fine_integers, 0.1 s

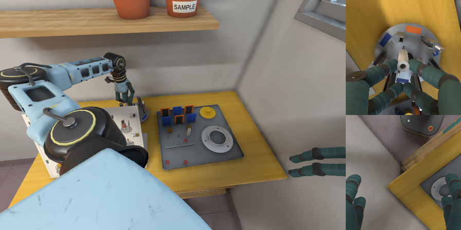R 402 -98 1161, 0 0 -100, -29 96 0, 112, tips 19 -66 131, 19 66 131, -19 66 131, -19 -66 131. L 266 634 947, -1 0 -100, 86 51 -1, 10, tips 19 13 131, 19 -13 131, -19 -6 129, -19 6 128. Base. Head 49 50. Camera 103 61 1467, 42 49 -77, 76 -65 0
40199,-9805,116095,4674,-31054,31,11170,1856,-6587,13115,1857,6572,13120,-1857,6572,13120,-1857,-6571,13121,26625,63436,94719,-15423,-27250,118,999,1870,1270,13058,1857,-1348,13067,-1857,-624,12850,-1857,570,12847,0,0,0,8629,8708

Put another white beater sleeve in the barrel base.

40173,-9808,116098,4675,-31055,18,11170,1856,-6583,13117,1857,6567,13123,-1857,6567,13123,-1857,-6567,13123,26526,63459,91711,-15428,-27270,56,0,1870,399,12651,1857,135,12468,-1857,129,12517,-1857,-236,12440,3,-1,1,8604,8703
